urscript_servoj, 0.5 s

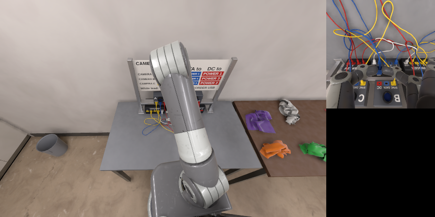R joints -22 39 -34 136 -41 -28 -24, 532 -85 183, 43 -7 -90, 19 98 2, 8, tips 0 -19 158, 30 123 159, 0 13 161, -30 126 155. Torso joints 922. Base. Camera 14 146 984, 61 -9 -79, -14 -99 0
servoj([-0.3847, 0.6833, -0.6016, 2.3695, -0.7074, -0.4830, -0.4117])
rq_move(241)
set_thumb([0.000, -0.019, 0.158])
set_index([0.030, 0.123, 0.159])
set_middle([0.000, 0.013, 0.161])
set_ring([-0.030, 0.126, 0.155])
set_torso([0.922])
set_base([0.000, 0.000, 0.0000])

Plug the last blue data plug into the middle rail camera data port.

servoj([-0.2453, 0.7511, -0.4496, 2.1170, -1.0523, -0.3891, -0.2354])
rq_move(255)
set_thumb([0.000, -0.009, 0.153])
set_middle([0.000, -0.002, 0.152])
set_ring([-0.030, 0.126, 0.156])
set_base([0.000, 0.000, -0.0001])
